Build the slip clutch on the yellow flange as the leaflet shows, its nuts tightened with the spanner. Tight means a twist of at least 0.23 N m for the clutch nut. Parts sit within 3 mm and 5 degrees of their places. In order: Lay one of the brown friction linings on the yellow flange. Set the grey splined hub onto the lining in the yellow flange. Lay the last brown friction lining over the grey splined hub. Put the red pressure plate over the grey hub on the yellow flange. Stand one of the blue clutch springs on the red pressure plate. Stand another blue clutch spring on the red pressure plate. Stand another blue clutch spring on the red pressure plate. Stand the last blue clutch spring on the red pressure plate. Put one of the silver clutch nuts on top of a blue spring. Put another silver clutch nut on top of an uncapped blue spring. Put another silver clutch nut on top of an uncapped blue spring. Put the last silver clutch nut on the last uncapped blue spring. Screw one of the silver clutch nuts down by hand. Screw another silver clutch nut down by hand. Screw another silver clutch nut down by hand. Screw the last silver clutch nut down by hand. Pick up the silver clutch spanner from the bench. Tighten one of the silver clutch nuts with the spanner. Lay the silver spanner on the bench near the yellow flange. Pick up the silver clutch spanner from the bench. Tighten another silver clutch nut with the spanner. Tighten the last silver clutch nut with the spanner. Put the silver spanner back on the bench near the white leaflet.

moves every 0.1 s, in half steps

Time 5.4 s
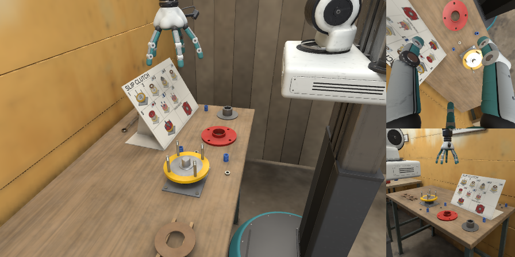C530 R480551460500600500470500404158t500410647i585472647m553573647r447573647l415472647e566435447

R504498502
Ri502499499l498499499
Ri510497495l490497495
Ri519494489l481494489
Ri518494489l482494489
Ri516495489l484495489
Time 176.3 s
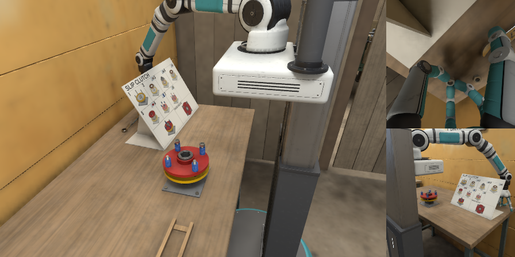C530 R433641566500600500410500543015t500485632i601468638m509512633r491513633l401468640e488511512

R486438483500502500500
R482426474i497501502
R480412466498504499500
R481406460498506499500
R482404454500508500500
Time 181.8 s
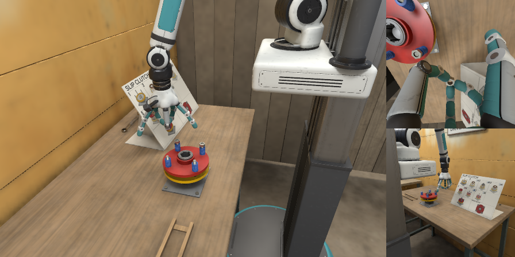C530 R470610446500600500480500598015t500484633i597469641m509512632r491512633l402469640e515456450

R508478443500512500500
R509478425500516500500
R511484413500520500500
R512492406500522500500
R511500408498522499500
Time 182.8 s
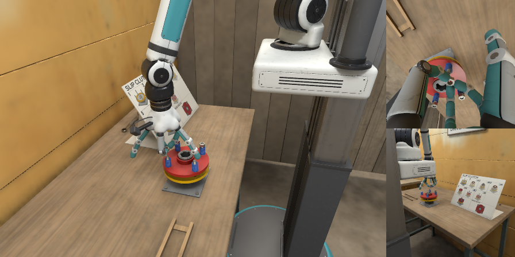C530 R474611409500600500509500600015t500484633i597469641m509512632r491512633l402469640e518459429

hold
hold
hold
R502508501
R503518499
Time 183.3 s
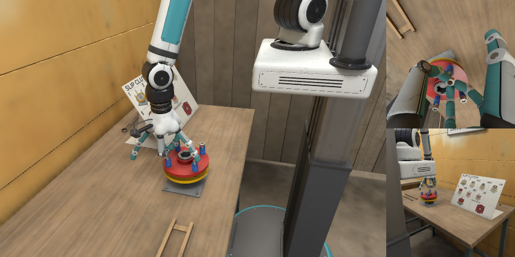C530 R474613408500600500509500600015t500484633i597469641m509512632r491512633l402469640e517460428

R503516499
R504510502
R504508502
R504508502500508500500
R502506501500544500500
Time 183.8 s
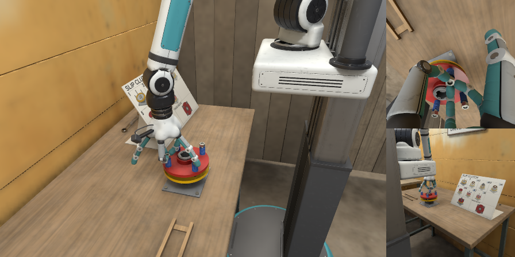C530 R474617408500600500512500599014t500484633i597469641m509512632r491512633l402469640e515462427

R502502501500584500500
R502498501500602500500
R501498503500598500500
R501498503500560500500
R502498501500522500500
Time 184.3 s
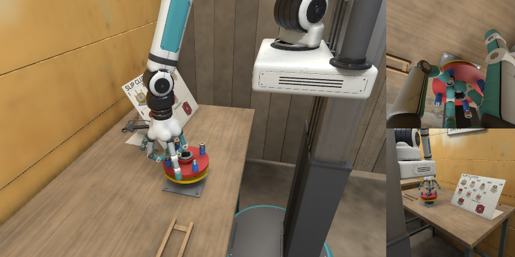C530 R474617408500600500577500564015t500484633i597469641m509512632r491512633l402469640e515463427

hold
Rt500503498m499499499r501497498
Rt500502499
Rt500501500m500499500r500499500
Rt500499500m500500499r500501500
Rm500501500
Rt500499500m501501500r500501500
Rt500498500m501501500r499501500
Rt500496500m502503500r498503500
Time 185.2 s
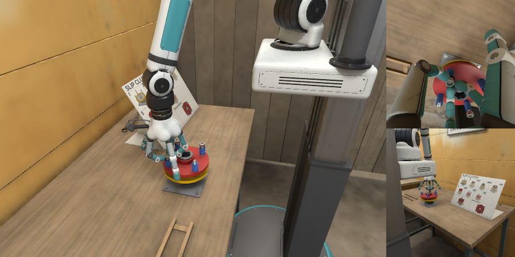C530 R474617408500600500578500563019t500482633i597469641m510513632r489514633l402469640e515463427

Rt500496500m503503500r497504499
Ri501500499m502503500l499500499
Ri508497495m502503500r499502500l492497495
Ri510496493m501502500l490496493
Ri510496493l489496492
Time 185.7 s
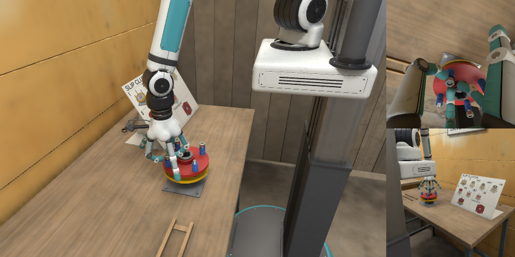C530 R474617408500600500578500563027t500479633i605466636m513517632r487518633l394466635e515463427

Ri508497493l493497494
Ri506498495l495498495
Ri504499496l497499497
R504496502i503499498
R504484502
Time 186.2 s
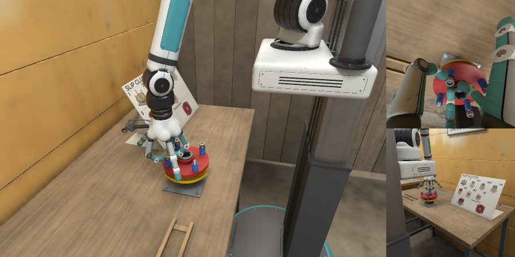C530 R474617408500600500578500563027t500479633i612463630m513517632r487518633l388463630e515463427

R502468505500498500500
R498454520500490500500
R497448539500480500500
R493458567500470500500
R490472590500464500500
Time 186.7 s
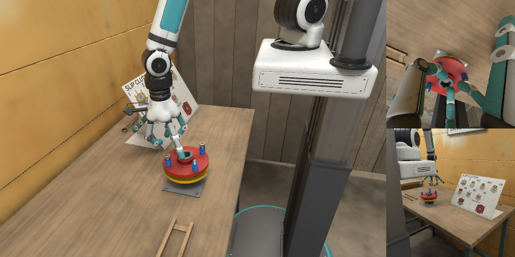C530 R473606419500600500566500576027t500479633i613463629m513517632r487518633l388463630e520455434

R489484601500460500500
R489492601502460501500
R489498592502464501500
R493504580500470500500
R495510559500478500500
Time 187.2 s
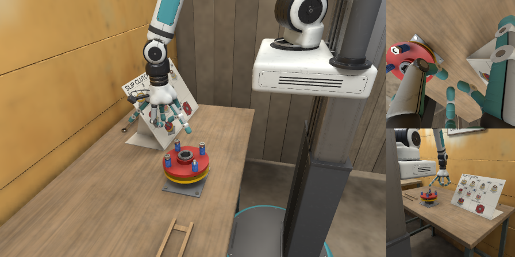C530 R469605443500600499538501593027t500479633i613463629m513517632r487518633l388463630e519453448

R499512540502486501500
R500508521
hold
hold
hold
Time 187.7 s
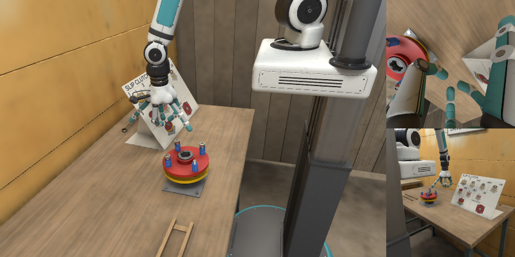C530 R469607447500600500534500594027t500479633i613463629m513517632r487518633l388463630e517455451

hold
B501501500
B507504500
R502498501 B518509500
B529515500
B536520500
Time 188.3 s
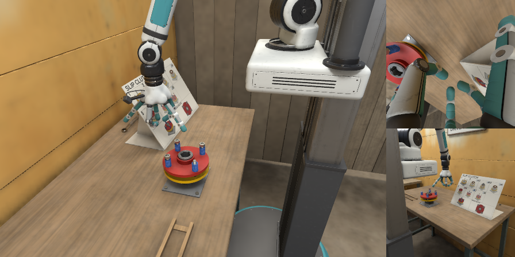C530 R462607445500600500534500594027t500479633i613463629m513517632r487518633l388463630e509455449

B538521499
B536520499
B529516500
B518510500
B507503500
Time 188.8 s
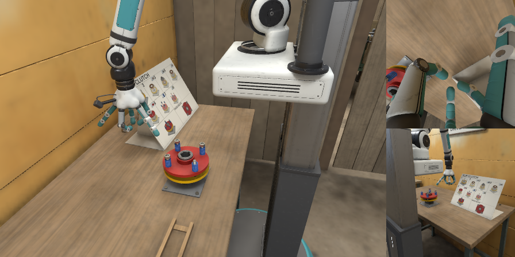C530 R441607441500600500534500594027t500479633i613463629m513517632r487518633l388463630e491454445

hold
hold
hold
hold
hold
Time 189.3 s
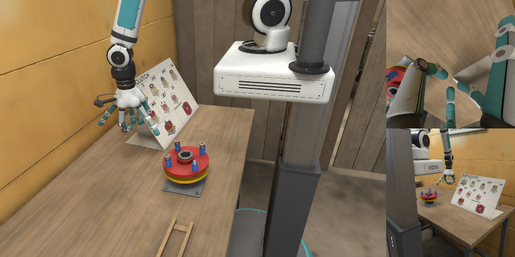C530 R442607442500600500534500594027t500479633i613463629m513517632r487518633l388463630e490455445

hold
hold
R509486509500492500500
R515472519500482500500
R519456533500472500500
